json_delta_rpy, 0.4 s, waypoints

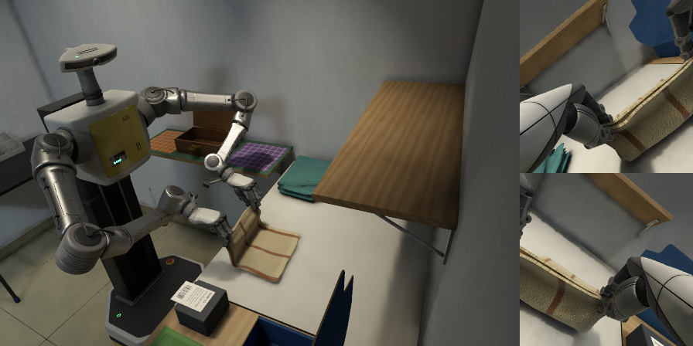R 588 -63 121, 39 3 -92, 92 5 39, 1, tips 17 41 135, 26 58 137, 5 59 136, -12 52 132. L 581 142 111, 40 -2 -92, -92 4 -40, 1, tips 17 -40 135, 26 -55 136, 10 -58 137, -11 -51 131. Base. Camera 1159 -753 904, -44 74 -52, 88 46 -10

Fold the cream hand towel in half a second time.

{"right": {"position": {"x": 31.0, "y": -1.2, "z": 5.7}, "rotation": {"roll": -0.4, "pitch": 6.5, "yaw": -1.4}, "grip": 0.00, "thumb": {"thumb_x": 5.9, "thumb_y": 41.6, "thumb_z": -22.0}, "index": {"index_x": -6.7, "index_y": -27.7, "index_z": -13.6}, "middle": {"middle_x": 0.1, "middle_y": -13.5, "middle_z": -7.7}, "ring": {"ring_x": 0.1, "ring_y": -0.1, "ring_z": -0.1}}, "left": {"position": {"x": 29.0, "y": 1.0, "z": 5.2}, "rotation": {"roll": 0.6, "pitch": 6.7, "yaw": 1.5}, "grip": 0.00, "thumb": {"thumb_x": 6.0, "thumb_y": -43.6, "thumb_z": -23.0}, "index": {"index_x": -7.8, "index_y": 25.2, "index_z": -12.7}, "middle": {"middle_x": -5.0, "middle_y": 16.4, "middle_z": -8.8}, "ring": {"ring_x": 0.0, "ring_y": 0.1, "ring_z": 0.0}}}
